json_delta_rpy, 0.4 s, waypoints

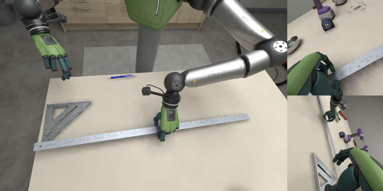R 578 -117 144, 41 9 -91, 13 98 15, 60, tips 15 10 124, 24 84 125, 7 84 125, -10 40 66, -22 39 59. L 549 311 23, 12 -16 -98, -78 -62 0, 13, tips 17 -27 107, 17 -65 108, 6 -45 63, -10 -43 56, -22 -42 50. Camera 758 295 604, -48 -16 -86, -47 88 10

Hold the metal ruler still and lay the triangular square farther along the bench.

{"right": {"rotation": {"roll": -0.1, "pitch": 0.1, "yaw": -0.1}, "thumb": {"thumb_x": -0.3, "thumb_y": -0.4, "thumb_z": 0.1}, "index": {"index_x": 0.0, "index_y": -0.1, "index_z": 0.0}, "middle": {"middle_x": 0.0, "middle_y": 0.8, "middle_z": 0.1}, "ring": {"ring_x": -0.1, "ring_y": 0.0, "ring_z": -0.8}, "little": {"little_x": 0.7, "little_y": 0.0, "little_z": -0.6}}, "left": {"position": {"x": 42.5, "y": 36.8, "z": -14.8}, "rotation": {"roll": 0.1, "pitch": -0.3, "yaw": 0.0}, "grip": 0.00, "thumb": {"thumb_x": 0.3, "thumb_y": -4.5, "thumb_z": -3.0}, "index": {"index_x": 1.4, "index_y": 8.3, "index_z": -3.7}, "middle": {"middle_x": 0.0, "middle_y": 0.0, "middle_z": -0.1}, "ring": {"ring_x": -0.4, "ring_y": 0.5, "ring_z": 0.5}, "little": {"little_x": 0.8, "little_y": 0.8, "little_z": 0.5}}}
